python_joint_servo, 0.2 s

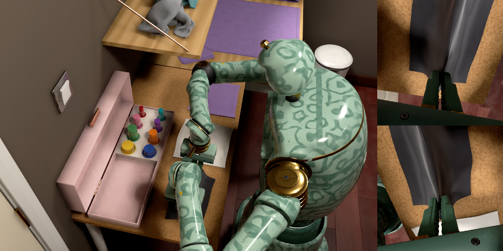R joints 95 -1 -83 104 120 -116 56, 380 93 69, 0 8 -100, 100 -5 -1, 6. L joints 91 67 -76 138 123 -110 13, 388 246 68, 1 -6 -100, -100 5 -1, 6. Torso joints 191. Base. Camera 275 775 1113, 13 -63 -76, -98 -22 2
right.servo_j([1.662, -0.020, -1.453, 1.822, 2.087, -2.031, 0.976])
right.gripper.move(0.006)
left.servo_j([1.587, 1.174, -1.333, 2.406, 2.145, -1.926, 0.220])
left.gripper.move(0.006)
torso.move(0.191)
base.move(0.000, 0.000, 0.000)

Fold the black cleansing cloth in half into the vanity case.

right.servo_j([1.730, -0.029, -1.412, 1.806, 2.167, -2.071, 0.986])
right.gripper.move(0.008)
left.servo_j([1.681, 1.170, -1.311, 2.389, 2.268, -1.986, 0.247])
left.gripper.move(0.007)
